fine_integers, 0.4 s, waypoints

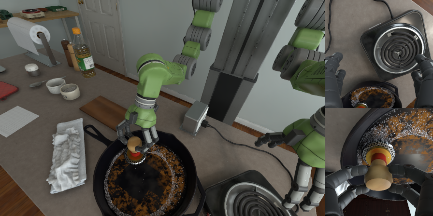R 657 -160 88, 39 0 -92, -2 100 0, 33, tips 18 -25 130, 18 24 131, -18 23 130, -18 -24 131. L 568 215 191, 0 0 -100, 89 46 0, 126, tips 18 74 147, 18 -74 147, -18 -74 147, -18 74 147. Base. Camera 871 50 523, -66 -36 -67, -53 85 6
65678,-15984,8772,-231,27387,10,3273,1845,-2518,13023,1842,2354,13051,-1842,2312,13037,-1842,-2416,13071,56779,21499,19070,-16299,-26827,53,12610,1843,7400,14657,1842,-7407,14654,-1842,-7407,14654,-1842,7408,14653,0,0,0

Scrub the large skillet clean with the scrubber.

60997,-7952,7603,-229,27604,35,1765,1819,-578,12066,1842,-624,11233,-1842,-594,11300,-1842,581,11226,56863,21506,19018,-16297,-26818,46,12610,1842,7400,14657,1842,-7407,14654,-1842,-7407,14654,-1842,7408,14653,-13,-2,-2
